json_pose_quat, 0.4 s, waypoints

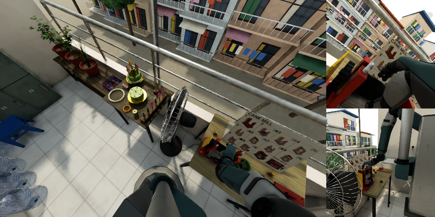R 159 544 149, 6 29 -96, 20 93 30, 62, tips 15 8 124, 21 85 126, 4 85 125. Base. Head 125 61. Camera -98 227 895, -28 40 -87, 82 57 0
{"arm": {"position": [0.159, 0.544, 0.149], "rotation": [0.013, 0.105, 0.983, 0.149], "gripper": 0.062, "thumb": [0.015, 0.008, 0.124], "index": [0.021, 0.085, 0.126], "middle": [0.004, 0.085, 0.125]}, "base": [0.000, 0.000, 0.000], "head": [2.182, 1.064]}

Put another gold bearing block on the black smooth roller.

{"arm": {"position": [0.159, 0.536, 0.176], "gripper": 0.061, "thumb": [0.015, 0.009, 0.124]}, "head": [2.180, 1.064]}
